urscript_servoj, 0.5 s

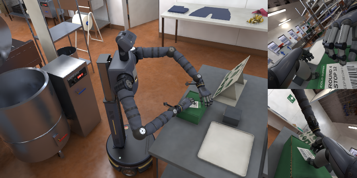R joints 34 52 -59 111 10 -7 46, 542 -88 931, 49 49 -72, 50 52 69, 29, tips 14 25 124, 21 69 125, 4 70 125, -12 70 122, -28 72 109. L joints 91 10 -123 59 10 21 88, 657 -90 934, 15 -39 -91, -33 85 -42, 51, tips 14 -14 125, 21 -79 125, 4 -79 125, -12 -80 122, -27 -82 109. Torso joints 706. Base. Camera 356 -1320 2104, -15 76 -63, 99 13 -8
servoj([0.5973, 0.9127, -1.0323, 1.9303, 0.1729, -0.1188, 0.7967]) # right
rq_move(177) # right
set_thumb([0.014, 0.025, 0.124]) # right
set_index([0.021, 0.069, 0.125]) # right
set_middle([0.004, 0.070, 0.125]) # right
set_ring([-0.012, 0.070, 0.122]) # right
set_little([-0.028, 0.072, 0.109]) # right
servoj([1.5872, 0.1688, -2.1389, 1.0359, 0.1666, 0.3734, 1.5367]) # left
rq_move(121) # left
set_thumb([0.014, -0.014, 0.125]) # left
set_index([0.021, -0.079, 0.125]) # left
set_middle([0.004, -0.079, 0.125]) # left
set_ring([-0.012, -0.080, 0.122]) # left
set_little([-0.027, -0.082, 0.109]) # left
set_torso([0.706])
set_base([0.000, 0.000, 0.0000])

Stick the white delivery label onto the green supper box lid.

servoj([0.6026, 0.8952, -1.0379, 1.9189, 0.1720, -0.1246, 0.7936]) # right
rq_move(167) # right
set_thumb([0.017, 0.021, 0.125]) # right
set_index([0.021, 0.070, 0.125]) # right
set_middle([0.004, 0.069, 0.125]) # right
servoj([1.5619, 0.1662, -2.1266, 1.0134, 0.1644, 0.3832, 1.5188]) # left
rq_move(103) # left
set_thumb([0.015, -0.008, 0.125]) # left
set_index([0.021, -0.080, 0.125]) # left
set_base([0.000, 0.000, 0.0003])
